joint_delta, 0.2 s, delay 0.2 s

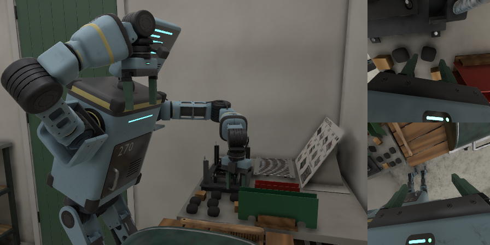R joints 158 54 -88 110 -48 115 -114, 325 -266 442, 0 0 -100, 0 -100 0, 110. L joints 109 33 -100 99 87 -79 146, 492 144 59, 0 0 -100, 98 -18 0, 54. Torso joints 453. Base. Camera 772 -968 532, -41 90 -18, 91 41 -2

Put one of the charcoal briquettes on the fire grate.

L490497497494491508499500 B500500500
